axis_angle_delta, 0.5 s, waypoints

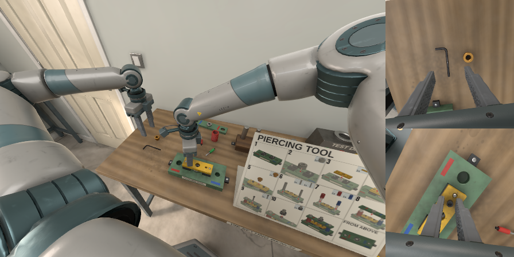R 404 228 934, 0 -1 -100, 80 59 0, 23. L 421 481 991, 0 0 -100, 98 21 0, 60. Base. Head 31 41. Camera 126 47 1419, 64 38 -66, 51 -86 0

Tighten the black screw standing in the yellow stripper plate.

right position: 0.1 0.0 0.0; rotation: 0.00 0.00 1.00 75.1
left position: 0.0 0.0 0.0
base: 0.0 0.0 0.0
